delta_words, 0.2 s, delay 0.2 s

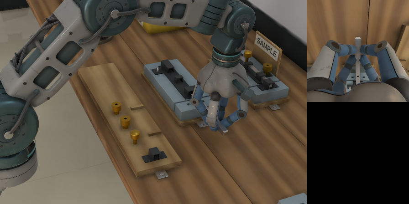R 169 691 941, -1 100 1, -93 -1 38, 15, tips 0 -17 156, 17 0 156, 0 17 156, -17 0 156. Base. Camera 730, 2 57 82, 100 -3 0

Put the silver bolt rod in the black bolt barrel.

R left 5 away 10 tipaway 0 close 15t500523486i465500475m500465474r536500474
